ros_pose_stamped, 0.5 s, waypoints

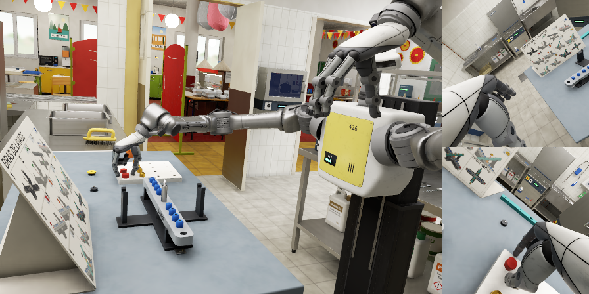R 791 -333 36, 0 0 -100, 100 9 0, 21, tips 14 24 134, 16 77 135, 7 46 80, -11 44 71. L 539 438 386, 0 0 -100, -100 0 0, 104, tips 9 10 133, 25 -112 135, 7 -113 135, -11 -113 131. Base. Camera 964 911 440, -39 -89 -23, -92 38 9
right_pose: {position: {x: 0.7907, y: -0.3332, z: 0.0362}, orientation: {x: 0.674, y: 0.739, z: -0.001, w: 0.001}}
right_gripper: {position: 0.0212}
right_thumb: {thumb_x: 0.0142, thumb_y: 0.0242, thumb_z: 0.1342}
right_index: {index_x: 0.0164, index_y: 0.0767, index_z: 0.1355}
right_middle: {middle_x: 0.0071, middle_y: 0.0465, middle_z: 0.0801}
right_ring: {ring_x: -0.0109, ring_y: 0.0435, ring_z: 0.0714}
left_pose: {position: {x: 0.5387, y: 0.4380, z: 0.3860}, orientation: {x: 0.707, y: -0.707, z: 0.000, w: 0.001}}
left_gripper: {position: 0.1037}
left_thumb: {thumb_x: 0.0088, thumb_y: 0.0099, thumb_z: 0.1331}
left_index: {index_x: 0.0249, index_y: -0.1125, index_z: 0.1348}
left_middle: {middle_x: 0.0065, middle_y: -0.1126, middle_z: 0.1353}
left_ring: {ring_x: -0.0113, ring_y: -0.1132, ring_z: 0.1313}
base: {forward: 0.0000, left: 0.0000, turn_left: 0.000}

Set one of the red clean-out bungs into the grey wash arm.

right_pose: {position: {x: 0.7914, y: -0.3313, z: 0.0353}, orientation: {x: 0.674, y: 0.739, z: -0.001, w: 0.002}}
right_gripper: {position: 0.0199}
right_thumb: {thumb_x: 0.0146, thumb_y: 0.0257, thumb_z: 0.1342}
right_index: {index_x: 0.0163, index_y: 0.0751, index_z: 0.1355}
right_middle: {middle_x: 0.0070, middle_y: 0.0468, middle_z: 0.0796}
right_ring: {ring_x: -0.0109, ring_y: 0.0435, ring_z: 0.0715}
base: {forward: 0.0000, left: -0.0001, turn_left: 0.000}
